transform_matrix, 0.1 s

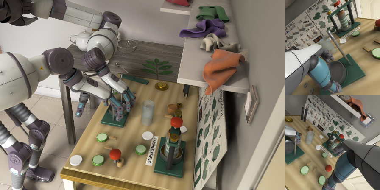R 640 -236 228, 0 0 -100, 96 28 0, 119, tips 21 -14 152, 30 130 154, 6 130 154. L 622 32 64, 2 -1 -100, -100 -2 -2, 95, tips 22 0 153, 34 -116 155, 9 -116 154. Base. Camera 936 -907 841, -16 80 -58, 97 24 6
right matrix: -0.278 0.960 -0.003 0.640 0.960 0.278 -0.001 -0.236 0.000 -0.003 -1.000 0.228; gripper: 0.119; thumb: 0.021 -0.014 0.152; index: 0.030 0.130 0.154; middle: 0.006 0.130 0.154
left matrix: 0.022 -1.000 0.021 0.622 -1.000 -0.022 -0.005 0.032 0.006 -0.021 -1.000 0.064; gripper: 0.095; thumb: 0.022 0.000 0.153; index: 0.034 -0.116 0.155; middle: 0.009 -0.116 0.154
base: 0.000 0.000 0.000

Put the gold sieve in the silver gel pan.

right matrix: -0.278 0.960 -0.002 0.639 0.960 0.278 -0.001 -0.236 0.000 -0.002 -1.000 0.228; middle: 0.006 0.130 0.155
left matrix: 0.021 -1.000 0.021 0.622 -1.000 -0.021 -0.005 0.032 0.006 -0.020 -1.000 0.083
